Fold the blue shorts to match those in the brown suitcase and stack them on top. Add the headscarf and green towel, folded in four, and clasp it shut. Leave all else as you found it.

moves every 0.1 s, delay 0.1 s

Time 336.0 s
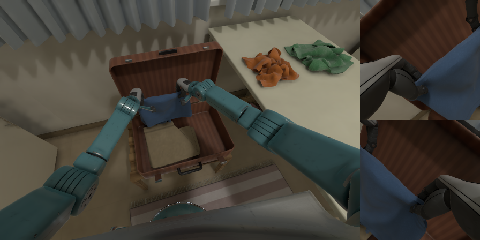C558 R499649384477596519459473587002t520536625i521554626m509552625e559590296 L452649369503596527520526406003t515463624i521445625m506444626e437600263 E490558

L500499500501500500500
hold
hold
hold
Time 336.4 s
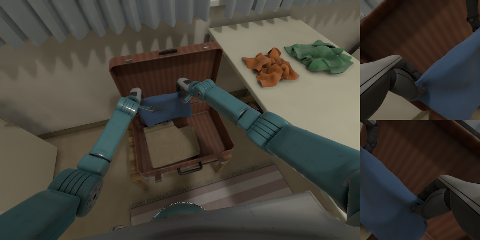C558 R499649384477595519459473587002t520536625i521554626m509552625e559590296 L452649369503596528520527406003t515463624i521445625m506444626e438600263 E490558

hold
hold
hold
hold
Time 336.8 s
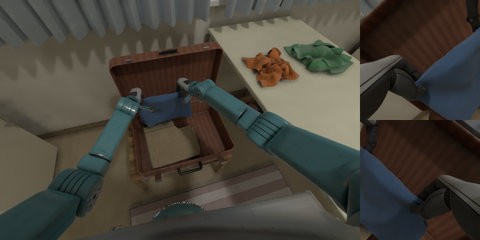C558 R499649384477595519459473587002t520536625i521554626m509552625e559590296 L452649369502596528520527406003t515463624i521445625m506444626e438600263 E490558

hold
R498503503503499500500 L499503503503499501500
R497507506505499501500 L498507506505499502500e501498503
R497510507505499502500 L497509506505500502500e499497504
R498509507505500502500 L498508505505500502500e500498503
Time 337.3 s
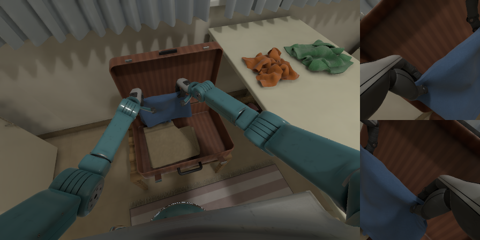C558 R498651385476594523459469586002t520536625i521554626m509552625e555589297 L451651371500595533520532407003t515462624i521445625m506444626e438600264 E490558

R500508502 L500510500504500501500
R502510496501500500500 L502511496
R502511494 L502511493
R502511493 L502510493
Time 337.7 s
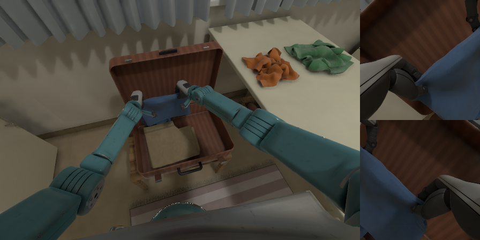C558 R498655386475593527459465584002t520536625i521554626m509552625e553589297 L452656371499593537520536409003t515462624i521445625m506444626e439600263 E490558

R503511493 L502510494e497501498
R503510494 L503511493
R503511494 L502511493
R502511493 L502511493
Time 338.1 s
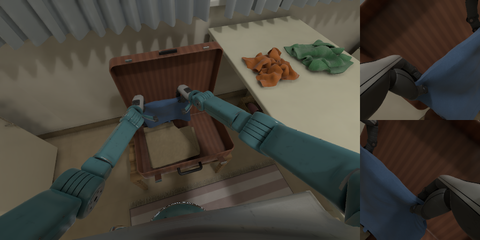C558 R499660383475593527459465584002t520536625i521554626m509552625e553590296 L452659369499593537520536409003t515462624i521445625m506444626e439601262 E490558

R502509492 L502509493499500500500
R503507491 L502507491
R503505489499500500500 L503504489
R504503488 L504503488499500500500
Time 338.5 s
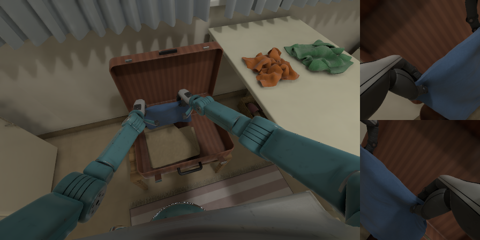C558 R500664379475593526459465584002t520536625i521554626m509552625e555594292 L454664365499593536520535408003t515462624i521445625m506444626e440603259 E490558

R504502488499500499500 L504502489
R504502489499500499500 L503503488499500499500
R504502489 L503503488499500499500
R504503488499500500500 L504503488498500499500
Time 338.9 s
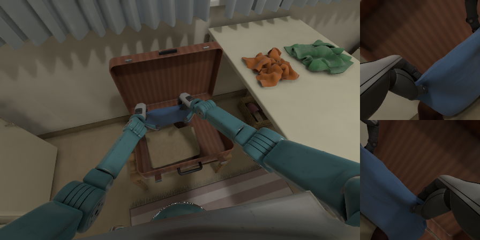C558 R501665375476594525459467585002t520536625i521554626m509552625e557598287 L455665360500594535520534408003t515462624i521445625m506444626e440605255 E490558

R505503488498500500500 L504503489
R504502488 L503503488499500500500
R504502488499500499500 L503502488499500500500
R503503489 L503502489
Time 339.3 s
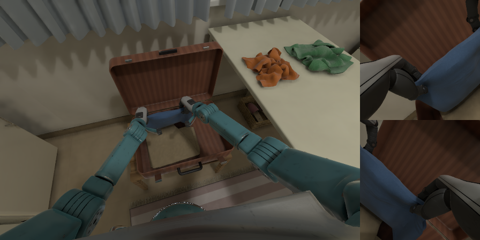C558 R503666370476594523459469586002t520536625i521554626m509552625e561601282 L457666355501595533520532407003t515462624i521445625m506444626e439607251 E490558

R502501494 L502502494
R501500498 L501501497
hold
hold
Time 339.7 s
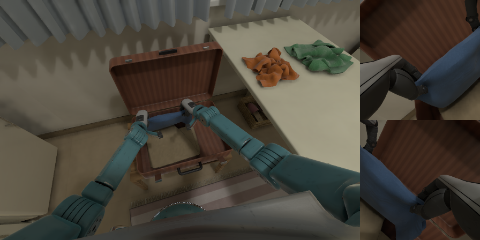C558 R504667367477595523459469586002t520536625i521554626m509552625e562603279 L458667352501595532520531407003t515462624i521445625m506444626e439608248 E490558

hold
hold
hold
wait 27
R502503495499499500500 L501503495498500499500
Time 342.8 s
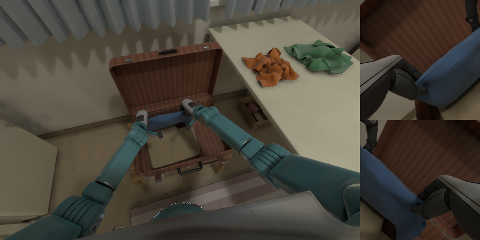C558 R504667367477595523459469586002t520536625i521554626m509552625e562603279 L458667352501595532520531407003t515462624i521445625m506444626e439608248 E490558

R504507489498499500500 L503506490
R505508486497500499500 L504508487498500499500
R504507487497500499500 L504508487498500499500e497502493
R504508488 L504508487497500499500
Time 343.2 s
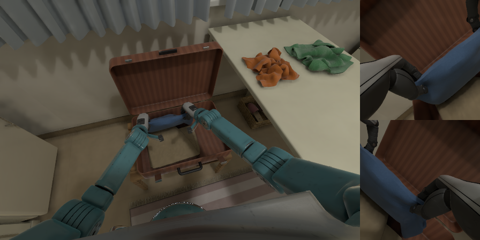C558 R505670362477595520458472587002t520536625i521553626m509552625e564604277 L459670348502596529520528406003t515463624i521445625m506444626e439609246 E490558

R504508488498500500500 L504508487
R505508487497500500500 L504507487498501500500
R505508487497500499500 L504507487497501499500
R504508488498500499500 L503509488497500499500
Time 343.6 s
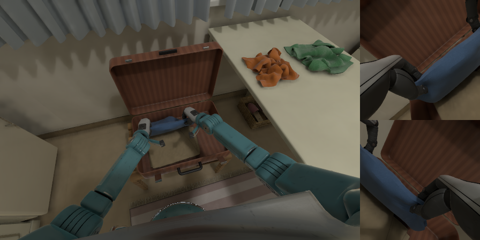C558 R508674356478596516458476587002t520536625i521553626m509552625e566606272 L461673342503597525520524405003t515463624i521445625m506444626e438610242 E490558

R504509488498500499500 L503510488498500499500
R504510489498500500500 L504510489498500499500
R504511490497500500500 L503511489498500499500
R504511490497500499500 L503511489498500499500
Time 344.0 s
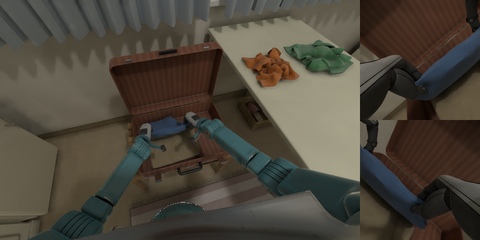C558 R509678352479597513458479588002t520536625i521553626m509552625e567607270 L462677337504597523520521404003t515463624i521445625m506444626e439611240 E490558

R503511489498500499500 L503511490498500500500
R503511489498500499500 L503511490497500500500
R504511490498500499500 L503511489497500499500
R503511490498500499500 L503511489498500499500
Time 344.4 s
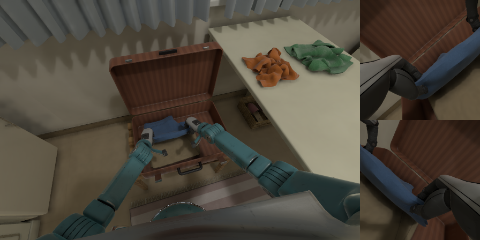C558 R511683347480598510458483589002t519536625i521553626m509552625e567608268 L464683332505598519520517404003t515463624i521445625m506444626e441611237 E490558

R503511489498500500500 L503511489498500499500
R504511490497500500500 L503511490498500499500
R504511490497500499500 L504511490498500499500
R503511490498499499500 L503512490497500499500
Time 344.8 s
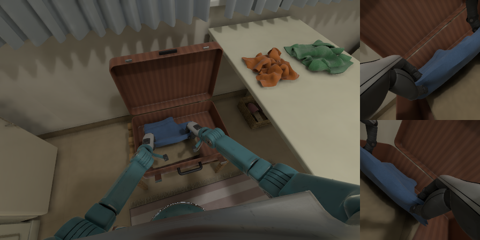C558 R512688342481598506458486590002t519536625i521553626m509552625e567609266 L465688328506599516520514403003t515463624i521445625m506444626e442612236 E490558

R503512490498499499500 L503512490497500499500
R504512491497500499500 L503512490497500499500
R503512491497500499500 L503512490
R503512490497500499500 L503512490498500499500
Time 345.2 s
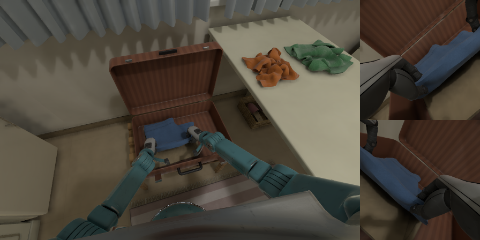C558 R513692338482598503457489590002t519536625i521553626m509552625e567609266 L467692324507599512521511403003t515463624i521445625m506444626e443612235 E490558

R503511491 L503511491497500499500
R503507494499500500500 L502506495
R501502498499500500500
L500500500
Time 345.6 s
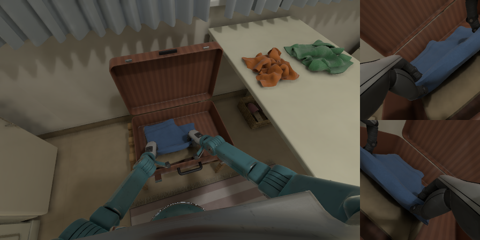C558 R514696335483598501457492590002t519535625i521553626m509552625e567609266 L468696321508599510521508402003t515463624i521445625m506444626e445612235 E490558

hold
hold
L500500500
R501501498 L500502498e498500501
R501503497 L501503497e497500501
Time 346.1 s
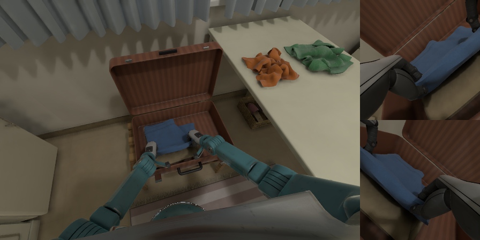C558 R514696335483598501457492590002t519535625i521553626m509552625e567609266 L468697321508599510521508402003t515463624i521445625m506444626e444612235 E490558

R502504496501500500500 L501504496e498500500
R501504496 L501505496501500501500e499501500
R501504496 L501505495
R501504497 L501504496
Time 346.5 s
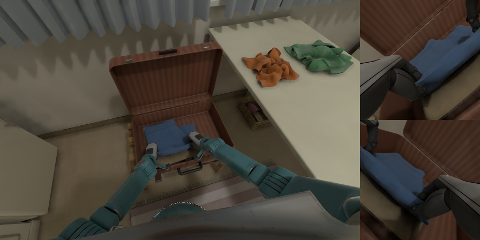C558 R515698334483598502457491590002t519535625i521553626m509552625e567609265 L468698319507599511521509403003t515463624i521445625m506444626e444612236 E490558

R501504496 L501504496
R501504496501500500500 L502504496
R502504496 L502505496501499500500
R502504496501500500500 L501505496e501499501
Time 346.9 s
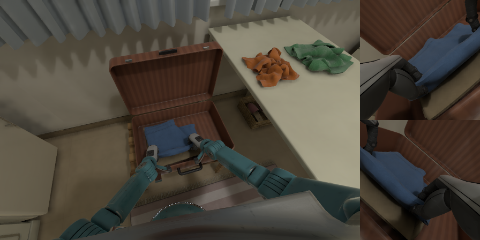C558 R515700332483598503457490590002t519535625i521553626m509552625e566610264 L469700317507599512521510403003t514463624i521445625m506444626e445612235 E490558

R501504497501500500500 L501504496501500500500e499499502
R500505497501500500500 L500504497502500501500e499500502
R501505497502500501500 L501505497502500501500
R501504496502500501500 L501505497
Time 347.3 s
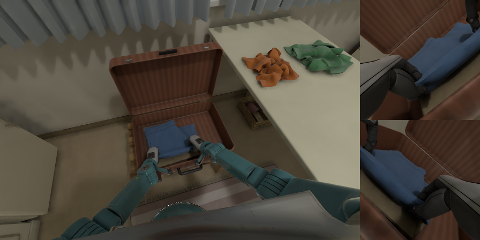C558 R516702331482598504457488590002t519535625i521553626m509552625e565610263 L469702316506599514521512403003t515463624i521445625m506444626e445612236 E490558

R501503498 L501503498501500500500
R500501499
hold
hold
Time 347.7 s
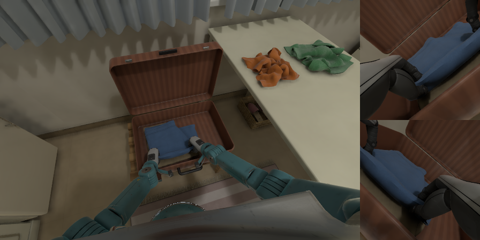C558 R516703330482598506458487590002t519535625i521553626m509552625e565610263 L469703316506599515521514403003t514463624i521445625m506444626e446612236 E490558

hold
R500499500 L499499499
R500498501t500532485i498480490m496490494 L500498499t504470486i498519491m498511494
R500497501t497513495i499495497m496500498 L500497499t502489496i499506497m498502497
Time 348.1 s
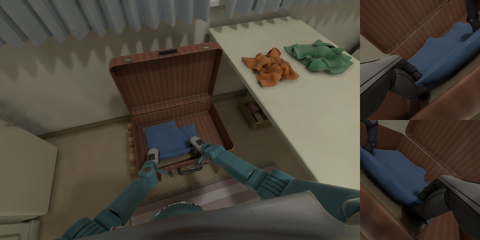C558 R516702330482598506458487590002t519535625i521553626m508552625e565610263 L469702316506599515521514403003t514463624i522445625m506444626e446612235 E490558

R500497500t496503499i500502499m497503499 L500497500t501500500i499498500m498499499
R500497500t496496499i500509499m499510500 L500497500t501506500i499492500m500494500
R500497500t496499500i500504500m499505501 L500497500t501503500i499496500m500497500
R500497500t497494500i500508500m499510501 L500497500500501500500t500507500i500493500m500493500
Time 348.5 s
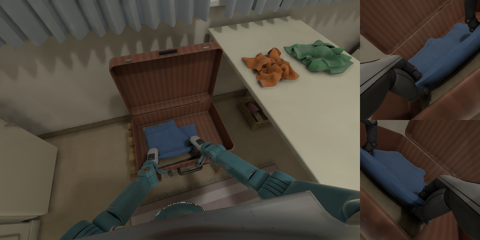C558 R516701330482598506458487590012t515533624i521561625m504560625e566610262 L469701315506599515521513403013t515467624i521439625m504439625e445612234 E490558

R500497499t498496500i500504500m500504500 L500497500t500504500i500498500m500497500
R500496500t499493500i500504500m500504500 L500497499t500506500i500496500m500496500
R500497500t501498500i500501500 L500496499t500502500i500498500
R500497500t501498500i500502500m500502500 L500497500t500502500i500497500m500497500
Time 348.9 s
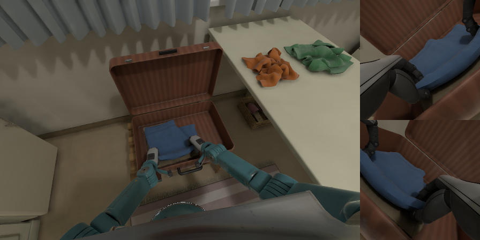C558 R516700330482598506458487590023t514527624i521565625m504565625e567610260 L469700315506599515520513403023t515473624i521435625m504435625e444612232 E490558

R500497499t501499500i500502500m500502500 L500497500
R500496499t501498500i500503500m500503500 L501496500t500502500i500497500m500497500
R500496500 L501497499
R501497500t500497500i500503500m500503500 L500497500t500502500i500497500m500497500
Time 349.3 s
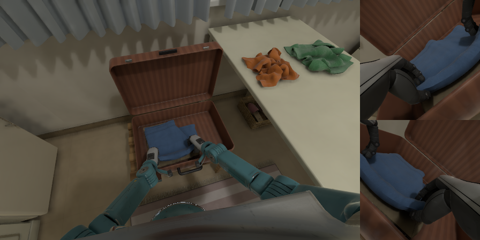C558 R516698330482598506458487590026t515526624i521567625m504567626e568611259 L469698315506599515521513403027t515474624i521433626m504432625e443612232 E490558

R500497500t500498500 L500497500
Lt500501500
hold
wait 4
R499500500
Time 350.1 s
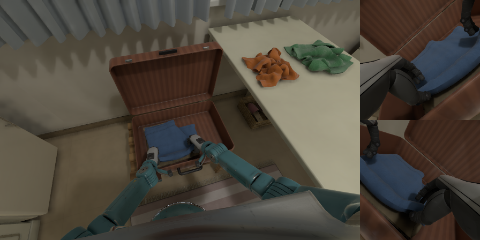C558 R516697330482598506458487590031t515524625i521570625m504570626e568611258 L469698315506599515520513403031t515476624i521430626m504430625e443612231 E490558

hold
hold
hold
R501489499t500499500i500501500m500501500 L500488499t500501500i500499500m500499500
R501478497t500498500i500502500m500502500 L500477498500499500500t500502500i500498500m500498500
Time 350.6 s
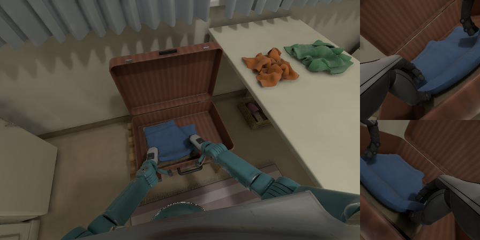C558 R515697330482598506457487590031t515524625i521570625m504570626e569611257 L470697315506599515521513403031t515476624i521430626m504430625e442613229 E490558

R502473496 L501472497
R502473496501501500500t500498500i500502500m500502500 L501473497t500502500e487501489
R504473499 L496474498i500499500m500499500
R506473500501501499500 L492476497500501501500
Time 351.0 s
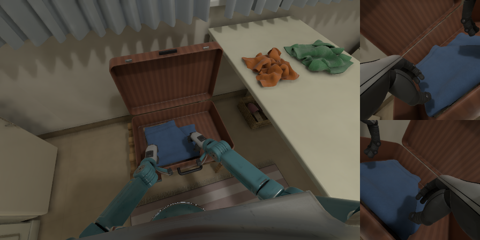C558 R516685328482598507458486590035t515522624i521572625m504572626e573611249 L470685314506599515521514403035t515478624i521428626m504428625e436613224 E490558

R507473501501502498500 L490476497
R507474501501502498500t500499500i500501500 L490476497500500502500t501501500i500499500m500499500
R507474502502502498500 L489477498500500502500
R507474503502502498500m500501500 L489477498500501502500
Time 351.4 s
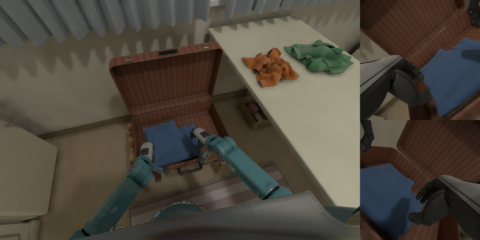C558 R519675329484598508460486590036t515521624i521573625m504573626e576611246 L466676313505599515520514403036t515479624i521428626m504427625e432613221 E490558

R507474502501502498500 L489477498t500501500
R507474502501502498500t501499500i500501500 L488477497501500502500i500499500m500499500
R507474502502502498500 L488477497501500502500t500501500
R507473502502502498500m500501500 L489476498500501502500t500501500e485496498
